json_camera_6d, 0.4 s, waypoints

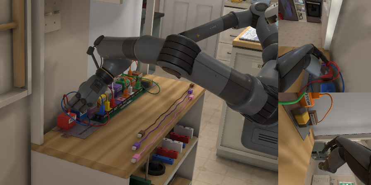R 154 -117 1895, 21 37 91, -80 -47 38, 18, tips 17 22 123, 26 70 125, 6 44 75, -13 40 67. L -225 46 1360, -66 58 48, 18 -50 85, 3, tips 17 -32 123, 24 -58 126, 6 -45 63, -14 -43 57. Base. Camera 607, 8 -94 -34
{"right": {"position": [0.154, -0.117, 1.895], "rotation": [-0.566, 0.802, -0.191, -0.796, -0.473, 0.377], "gripper": 0.018, "thumb": [0.017, 0.022, 0.123], "index": [0.026, 0.070, 0.125], "middle": [0.006, 0.044, 0.075], "ring": [-0.013, 0.040, 0.067]}, "left": {"position": [-0.225, 0.046, 1.360], "rotation": [-0.729, -0.646, -0.227, 0.177, -0.498, 0.849], "gripper": 0.003, "thumb": [0.017, -0.032, 0.123], "index": [0.024, -0.058, 0.126], "middle": [0.006, -0.045, 0.063], "ring": [-0.014, -0.043, 0.057]}, "base": [0.000, 0.000, 0.000]}

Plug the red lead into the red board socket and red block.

{"right": {"position": [0.153, -0.117, 1.895], "rotation": [-0.566, 0.802, -0.191, -0.797, -0.472, 0.377], "gripper": 0.018, "thumb": [0.017, 0.022, 0.123], "index": [0.026, 0.070, 0.125], "middle": [0.006, 0.044, 0.074], "ring": [-0.013, 0.040, 0.066]}, "left": {"position": [-0.227, 0.053, 1.363], "rotation": [-0.735, -0.628, -0.256, 0.152, -0.519, 0.841], "gripper": 0.000, "thumb": [0.019, -0.049, 0.118], "index": [0.023, -0.041, 0.118], "middle": [0.006, -0.045, 0.064], "ring": [-0.013, -0.043, 0.056]}, "base": [0.000, 0.000, 0.000]}
